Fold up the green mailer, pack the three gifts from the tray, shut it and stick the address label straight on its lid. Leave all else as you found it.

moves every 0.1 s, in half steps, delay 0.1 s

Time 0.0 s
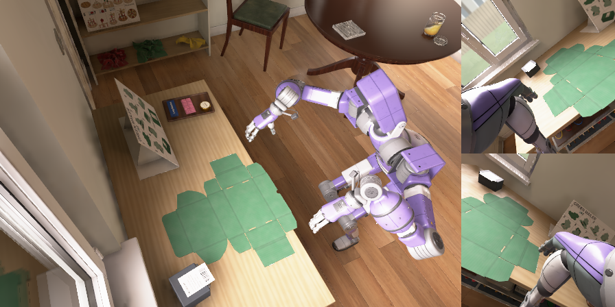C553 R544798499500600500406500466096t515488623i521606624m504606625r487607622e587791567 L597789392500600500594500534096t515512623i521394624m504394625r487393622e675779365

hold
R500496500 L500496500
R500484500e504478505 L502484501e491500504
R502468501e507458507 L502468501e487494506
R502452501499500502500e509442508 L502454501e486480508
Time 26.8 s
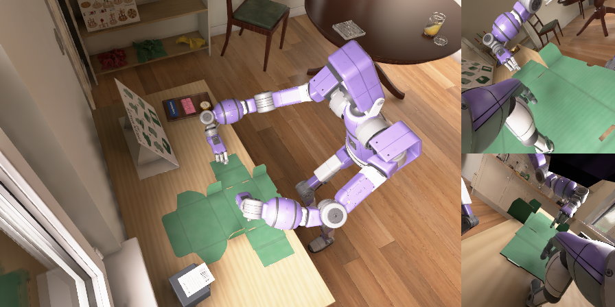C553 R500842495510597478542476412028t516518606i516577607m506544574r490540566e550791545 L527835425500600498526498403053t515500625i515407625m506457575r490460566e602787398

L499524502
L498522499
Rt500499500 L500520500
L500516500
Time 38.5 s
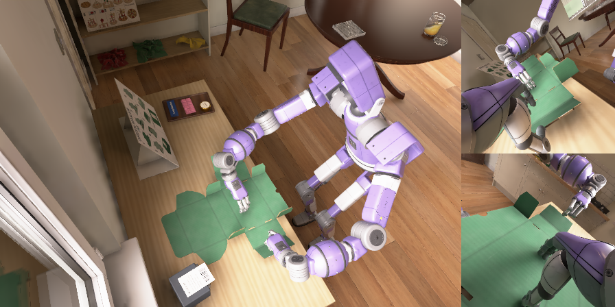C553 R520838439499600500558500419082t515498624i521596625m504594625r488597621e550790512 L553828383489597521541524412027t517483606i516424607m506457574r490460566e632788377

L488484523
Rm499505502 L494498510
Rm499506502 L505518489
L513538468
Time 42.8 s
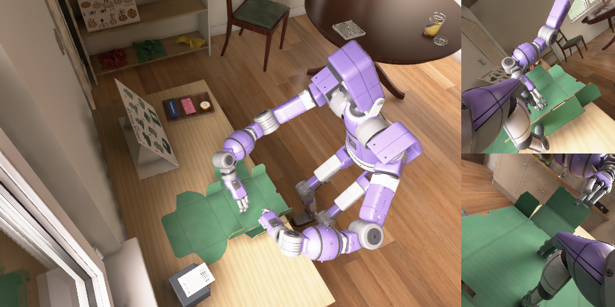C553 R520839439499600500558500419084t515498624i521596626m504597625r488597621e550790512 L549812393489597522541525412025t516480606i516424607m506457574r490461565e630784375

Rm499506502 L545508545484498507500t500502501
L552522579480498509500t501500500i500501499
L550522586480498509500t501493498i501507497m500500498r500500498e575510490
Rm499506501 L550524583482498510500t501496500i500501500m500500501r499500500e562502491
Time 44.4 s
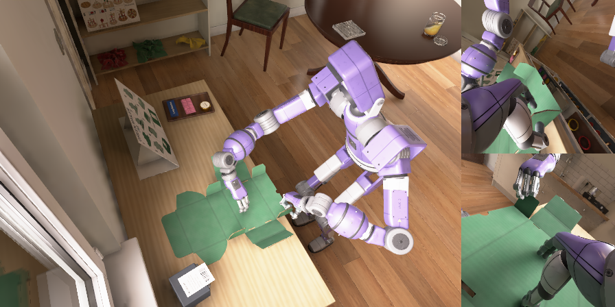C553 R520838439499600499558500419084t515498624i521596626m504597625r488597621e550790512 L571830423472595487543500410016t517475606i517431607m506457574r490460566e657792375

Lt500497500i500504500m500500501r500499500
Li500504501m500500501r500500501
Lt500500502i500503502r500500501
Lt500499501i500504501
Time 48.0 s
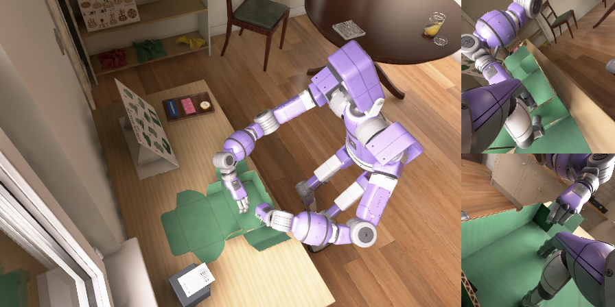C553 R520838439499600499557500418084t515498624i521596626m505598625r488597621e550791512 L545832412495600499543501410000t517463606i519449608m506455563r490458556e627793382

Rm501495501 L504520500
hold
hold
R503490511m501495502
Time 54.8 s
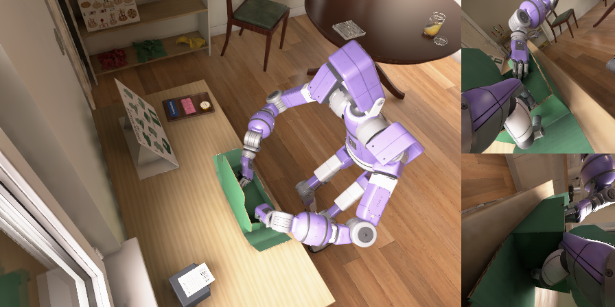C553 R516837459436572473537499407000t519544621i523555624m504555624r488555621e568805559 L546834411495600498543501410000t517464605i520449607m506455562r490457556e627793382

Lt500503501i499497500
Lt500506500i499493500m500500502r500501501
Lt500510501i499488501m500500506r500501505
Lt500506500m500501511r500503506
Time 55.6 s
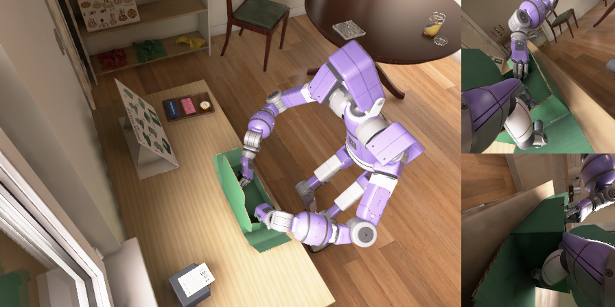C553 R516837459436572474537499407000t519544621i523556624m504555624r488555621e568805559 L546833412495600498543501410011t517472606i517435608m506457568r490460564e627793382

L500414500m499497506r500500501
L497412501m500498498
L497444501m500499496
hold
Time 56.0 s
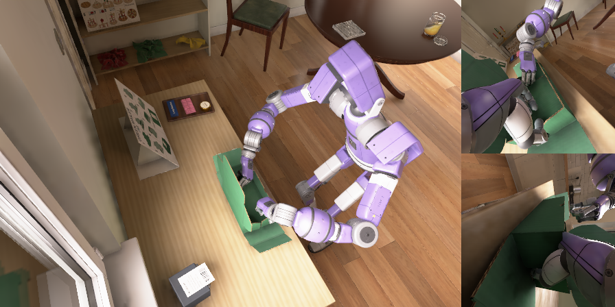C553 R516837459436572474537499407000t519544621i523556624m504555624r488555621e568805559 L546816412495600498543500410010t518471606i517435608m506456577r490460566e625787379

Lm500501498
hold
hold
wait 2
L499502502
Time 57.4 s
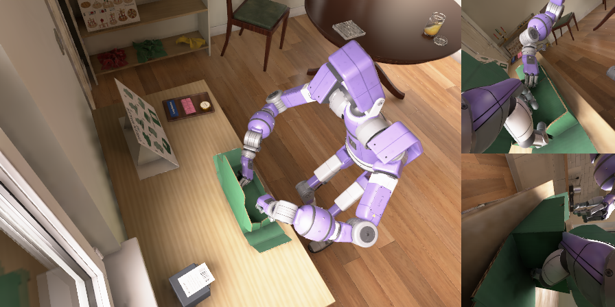C553 R516837459436572474537499407000t519544621i523556624m504555624r488555621e568805559 L546816412495600498543500410034t518484620i516417624m505453599r490462583e625787379

Lt499521501i505487500m500449517r498437527
Lt499509499i503494499m500473502r499458505
Lt499504499m500491499r500481498
hold
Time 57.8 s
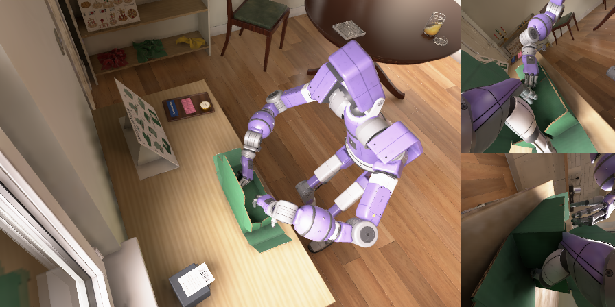C553 R516837459436572474537499407000t519544621i523556624m504555624r488555621e568805559 L546816412495600498543500410096t516511624i521396625m504396626r487399623e625787379

L501492487t499493501i500505501m500506500r500505499
L511474464501500498500t499489501i500511501m500512500r500511500
L519464443t500489501i500510500m500512500r500511500
L522468434501502498500t500489500i500507499m500512500r500512500
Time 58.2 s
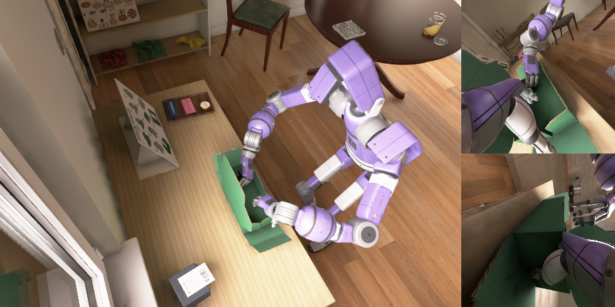C553 R516837459436572474537499407000t519544621i523556624m504555624r488555621e568805559 L548812407496600498543500410084t515503625i521405627m504403625r488402622e627784377

L525480433t500489500i500508499m500512500r500511500
L529490431501502498500t500489500i500511500m500512500r500511500
L530500429499502497500t500491500i500511500m500505500r500505500
L528502428499502497500t500497500i500505500m500505500r500505500e525480483
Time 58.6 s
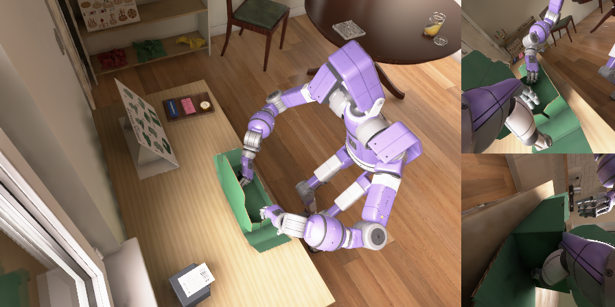C553 R516837459436572474537499407000t519544621i523556624m504555624r488555621e568805559 L553808395496600499542501409061t515491625i521414625m504416625r488415622e631782374

L528502428499502497500t500497500i500505500m500505500r500505500
L530500429501502498500t500497500i500504500m500505500r500505500
L529500431501502498500t500496500r500504500
L528502428501502498500t500500499
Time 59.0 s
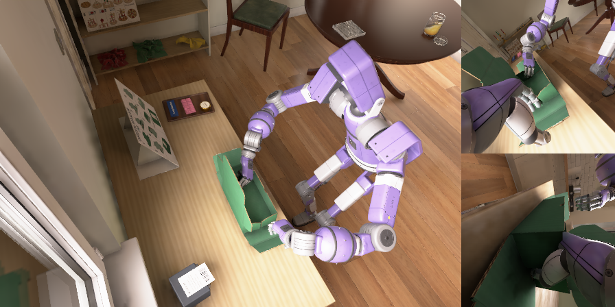C553 R516837459436572474537499407000t519544621i523556624m504555624r488555621e568805559 L560808378498600500540501408047t515485625i521423626m504423625r488422622e636778370

L528508433499502497500t500493499i500505499m500503499
L527518434499502497500t500498500i500501500m500501500
L523536444499502497500t500495500i500502500m500501500
L514556462t500502500i500498500m500499500
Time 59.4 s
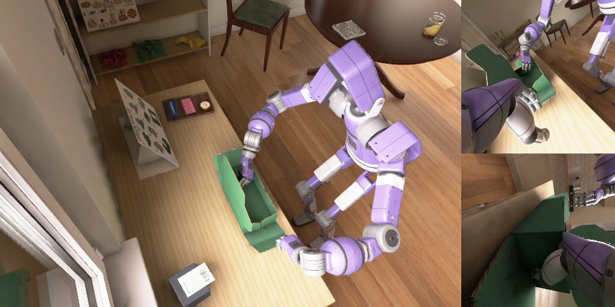C553 R516837459436572474537499407000t519544621i523556624m504555624r488555621e568805559 L566811364499600500539501408041t515481624i521426625m504425625r488423622e637776369

L507570478499502497500m500499500
L501576491i500498500
L498578499
L499578502
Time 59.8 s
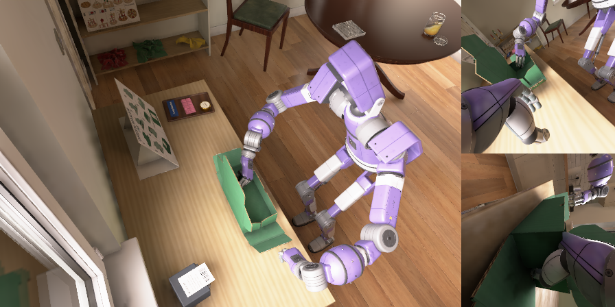C553 R516837459436572474537499407000t519544621i523556624m504555624r488555621e568805559 L568823360500600500538500407043t515483624i521424625m504424625r488423622e636779371

L500562500
L498532499
hold
L497500501
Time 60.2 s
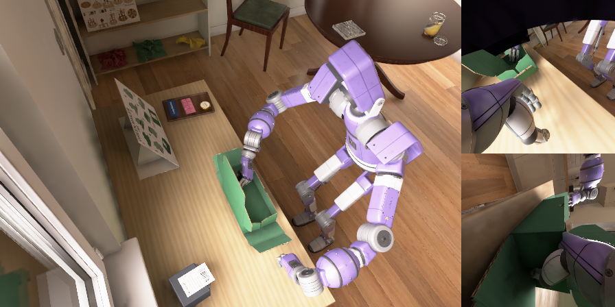C553 R516837459436572474537499407000t519544621i523555624m504555624r488555621e568805559 L568835360500600500538500407044t515483624i521424625m504424625r488423622e635783373

hold
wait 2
L497498501
hold
hold
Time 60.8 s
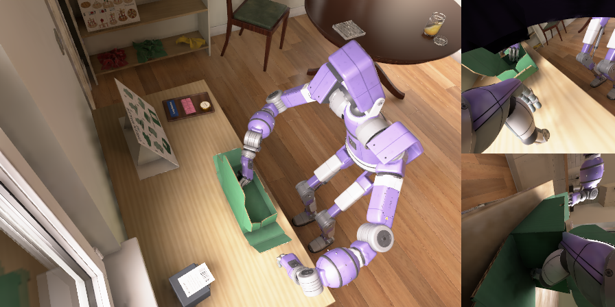C553 R516837459436572474537499407000t519544621i523555624m504555624r488555621e568805559 L568835360500600500538500407044t515483624i521424625m504424625r488423622e635783373

hold
L492490516
L485476531e510496495
L483464539
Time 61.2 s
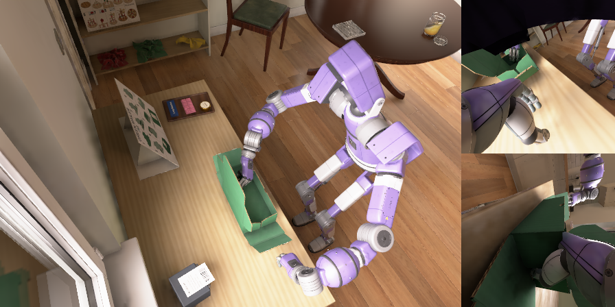C553 R516837459436572474537499407000t519544621i523555624m504555624r488555621e568805559 L567833362500600500538500407044t515483624i521424625m504424625r488423622e636783372

L483456534
L484454533
L483454534
L473454540
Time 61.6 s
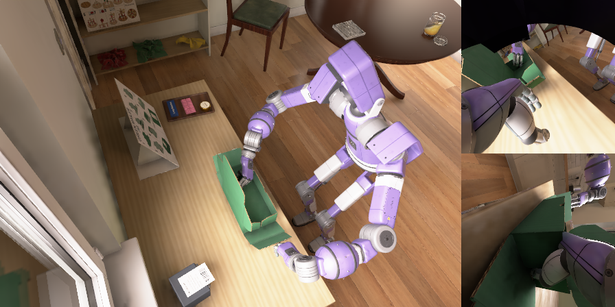C553 R516837459436572474537499407000t519544621i523556624m504555624r488555621e568805559 L564824370500600500538500407044t515483624i521424625m504424625r488423622e637781372

L459456550
L451464559
L446468568
L444474571
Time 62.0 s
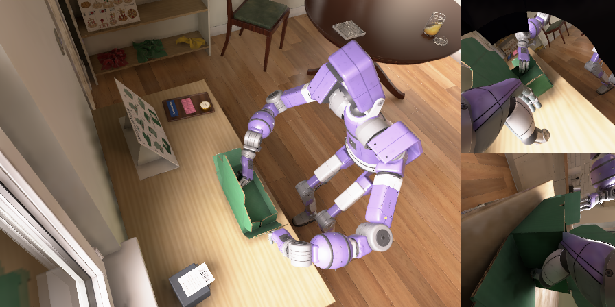C553 R516837459436572474537499407000t519544621i523555624m504555624r488555621e568805559 L556816380500600500538500407044t515483624i521424625m504424625r488423622e630781374

L443480573
L446488572
L450492565502500501500t500501500i500499500m500498500r500499500e461498521
L469498546511500505500m500497501
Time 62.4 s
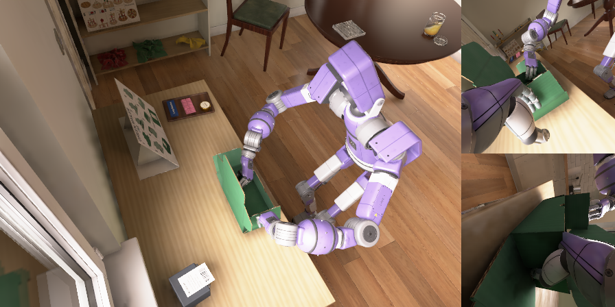C553 R516837459436572474537499407000t519544621i523555624m504555624r488555621e568805559 L546812393500600500538500407044t515483624i521424625m504424625r488423622e622781377

L484500530522500509500i500499500
L495504520526500511500
L495504520528500512500m500498500
L495504520528500512500
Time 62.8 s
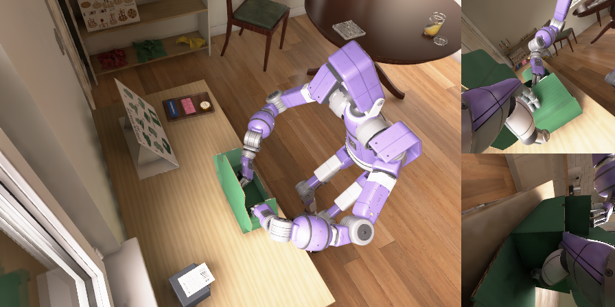C553 R516837459436572474537499407000t519544621i523555624m504555624r488555621e568805559 L542811402494599514537515409046t515484624i521423625m504423626r488422622e621785380

L495506520529500511500t500503500i500497500m500496500r500497500
L494510517525500509500m500495500
L493516515522500509500i500497500m500495500
L493520512522500509500i500497500m500496500
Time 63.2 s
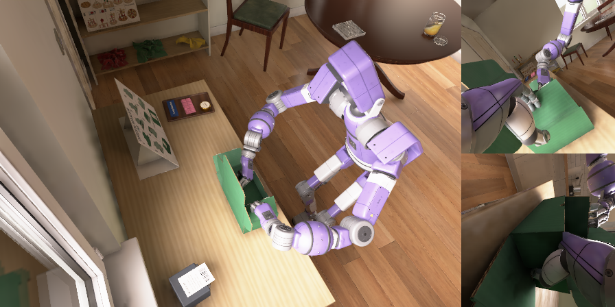C553 R516837459436572474537499407000t519544621i523555624m504555624r488555621e568805559 L541812407487594532536535413050t515486624i521422625m504420625r488420622e623790382

L493524512521500508500t500502500i500495500m500495500r500498500
L490526515513500506500t500503500i500494500m500495500r500497500
L490530520508500503500m500495500
L493522515i500496500
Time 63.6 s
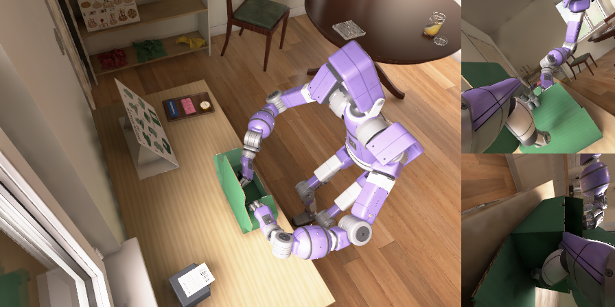C553 R516837459436572474537499407000t519544621i523555624m504555624r488555621e568805559 L539816410482588544533548419057t515488624i521417625m504416625r488417622e622794385

Li500499500
Li500502500m500499501
Lm500500501
L496504502497500498500m500501501
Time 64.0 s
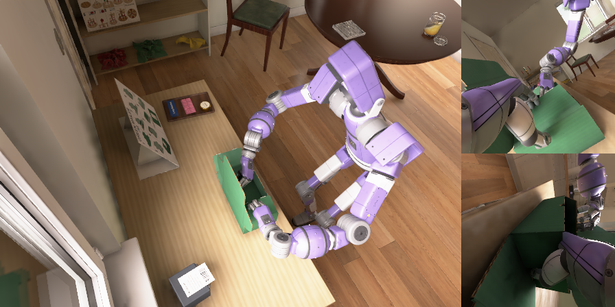C553 R516837459436572474537499407000t519544621i523555624m504555624r488555621e568805559 L539818411481587545533549419059t515489624i521416625m504414625r488417622e622795386

L496512507487500494500
L493520512478500491500m500502500
L494520510474500489500
L494516506476500490500m500502500
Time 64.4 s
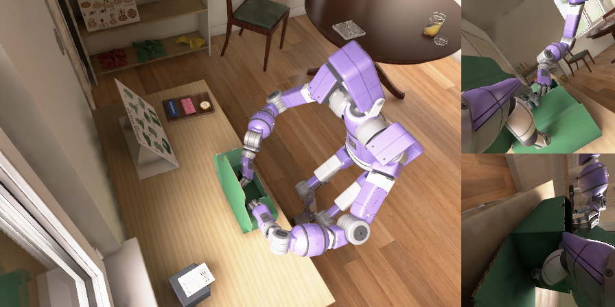C553 R516837459436572474537499407000t519544621i523555624m504555624r488555621e568805559 L538821412485592535535538415058t515489624i521417625m504416625r488417622e621794386

L496514502479500492500
L496516502479500492500t500497500i500503500m500503500r500503500
L499520502476500490500t500496500i500502500m500501500
L497524501471500489500t501487500i500507500m500504500r500505500
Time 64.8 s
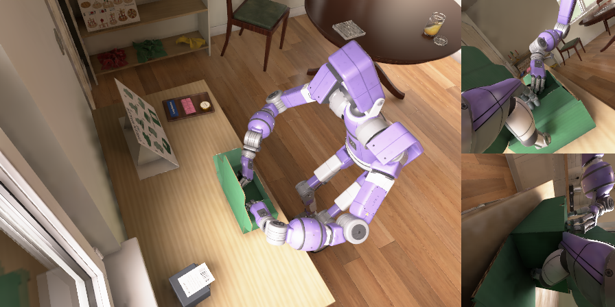C553 R516837459436572474537499407000t519544621i523555624m504555624r488555621e568805559 L538824412491597521537522410055t515488624i521418625m504417625r488418622e619792385

L495532497475500494500t502476497i500513499m500507499r500505500
L492536495484500499500t501486498i500509499m500505499
L490538494488500504500t500489498i500509499m500505499r500504500
R500524504500498504500 L488538497487500506500t499489498i500508499m500505500r500506500e503504502
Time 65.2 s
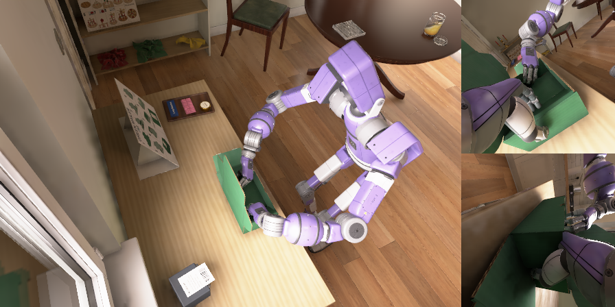C553 R516837459436572474537500407000t519544621i523555624m504555624r488555621e568805559 L538830411494600505538507408037t516476623i521426625m504423624r488423622e619791386

L488540497487500506500t499489498m500505500
L488538497488500504500t500487497i499506499m500505500r500504500
L491528499493500503500t500485496i499507499m500505499r500504500
L494514499t500485496i500507499
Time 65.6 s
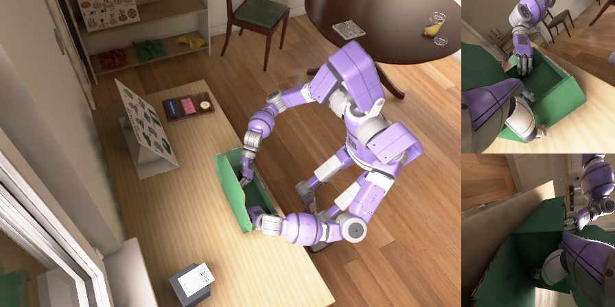C553 R516837459436572474538500407000t519544621i523555624m504555624r488555621e568805559 L536837409491600496538500407027t516472623i521432624m504429624r488430622e619792386

L495508497t500484496i500508499m500503500r500503500
L496508495t500483496i500510498m500503500
L499510494t500483495i499512497m500504499r500504499
L500510493t500482495i499513497m500506499r500505499
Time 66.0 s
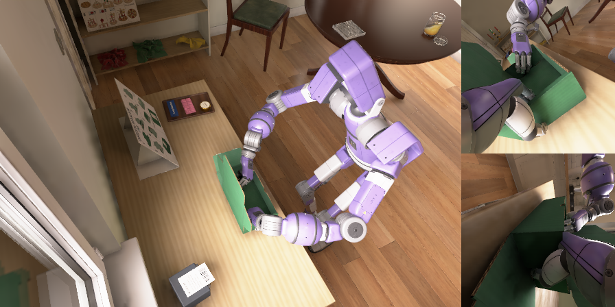C553 R516837459436572474537500407000t519544621i523556625m504555624r488555621e568805559 L536837408490599496537500407024t516470623i521431625m504431624r488432622e619792386

L501510491t500481494i499514497
L499510490t500480493m500506498r500505499
L499510490t500480493i500516496m500507498
hold
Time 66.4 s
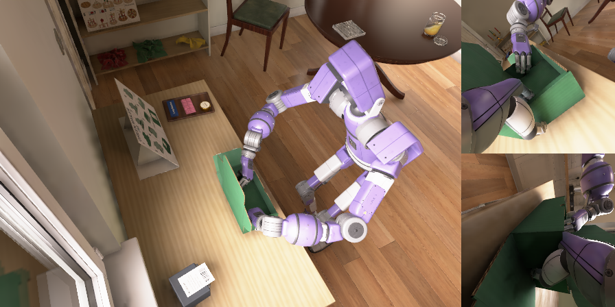C553 R516837459436572474537500407000t519544621i523556625m504555624r488555621e568805559 L536837408490599496537500407022t516468623i521431625m504431625r487433622e619792386

Lt500479492i499517495m500508497r501506498
hold
Lt500477491i499518494m501508497r501505498
L498508496500498500500
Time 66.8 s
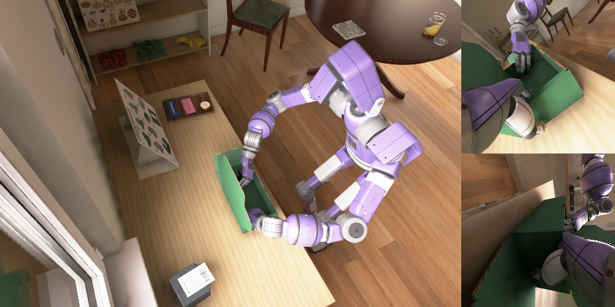C553 R516837459436572474537500407000t519544621i523555625m504555624r488555621e568805559 L536837407490599496537500407015t516465622i521436624m504435623r488436621e619792386

Lt501477491i500516495m500507498
Lt501477490i499515495m500506498r500503500
Lm500505499r500501500
Lt501479491i499513496m500505499
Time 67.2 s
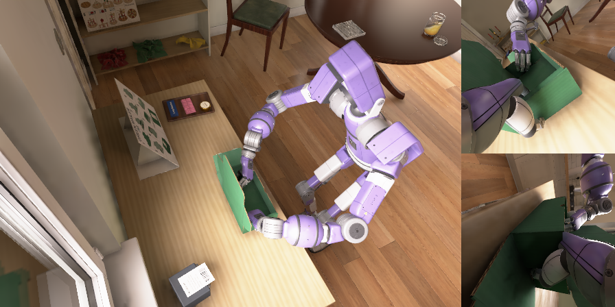C553 R516837459436572474537500407000t519543621i523555624m504555624r488554621e568805559 L537837406490599496538500408004t516460621i521441623m504440622r488439620e620792385

Rt500521489i497486493m501495497 L496504502501500503500t501481492i500512496r500501500
R501520503t499517492i497488495m501496498 L498506503496500514500t501485494i500510497m500503499
R501514503t499514493i498490495m501497498r500499499 L502506504490500527500t501488495i500508497m500502499r499500500
Rt499512495i499490496r500499500 L507504504488500535500t500490497i500507498r500501500
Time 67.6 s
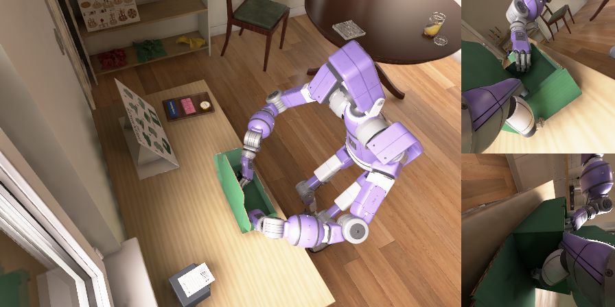C553 R516838459436572474537500407000t518544621i521556625m504555624r488554621e568805559 L536837406486599495538500408004t515460621i520442624m504440623r488439620e621793385

R500512504t499511496i499491497m500498499 L507506504488500538500t500491497i500506498m500502499
Rt499510496i499492497r500499500 L505506503488500538500t501490497i500507498m500503499
Rt499509496i500492497 L505506503488500538500t501490497
R499514502t500509496r500498499 L505506503489500536500t502491498m500503500
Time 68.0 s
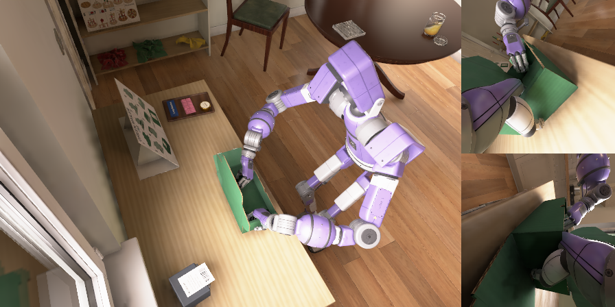C553 R516837460436572474538500407000t518543622i520557625m504556624r488555621e568805559 L537837407459590485538502408005t514461622i520442624m504440623r488439621e637798382

Ri500493497m500498499 L505508503489500533500i500506499
Ri500492497m500497499 L503508502490500531500
Rr500499500 L503510502489500529500t502489497m500503499
L505516503487500520500t500488496i500506498
